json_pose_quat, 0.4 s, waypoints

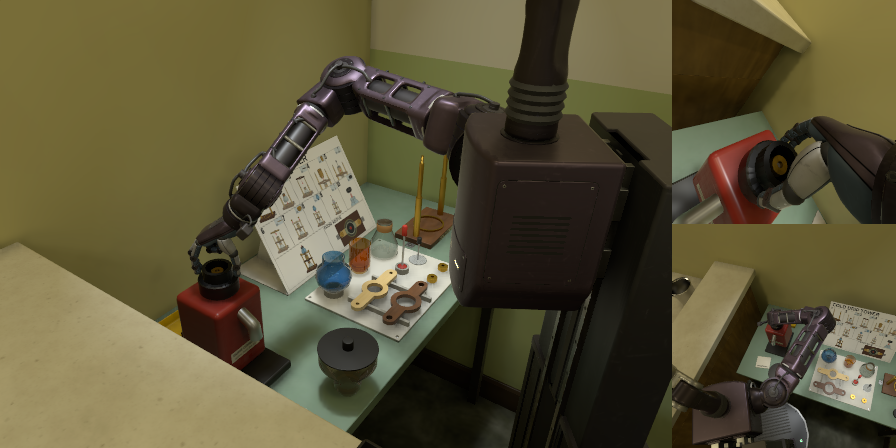R 529 -210 252, -1 0 -100, 99 -13 -1, 64, tips 13 1 105, 19 77 105, 5 78 105, -8 34 56, -18 33 50. Base. Camera 245 653 860, 6 -86 -50, -100 -6 0
{"arm": {"position": [0.529, -0.210, 0.252], "rotation": [0.002, -0.751, -0.660, 0.005], "gripper": 0.064, "thumb": [0.013, 0.001, 0.105], "index": [0.019, 0.077, 0.105], "middle": [0.005, 0.078, 0.105], "ring": [-0.008, 0.034, 0.056], "little": [-0.018, 0.033, 0.050]}, "base": [0.000, 0.000, 0.000]}

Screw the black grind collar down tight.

{"arm": {"position": [0.530, -0.212, 0.252], "rotation": [0.002, -0.511, -0.860, 0.000], "thumb": [0.012, 0.000, 0.104], "index": [0.019, 0.078, 0.105], "middle": [0.005, 0.079, 0.105], "little": [-0.018, 0.033, 0.049]}}
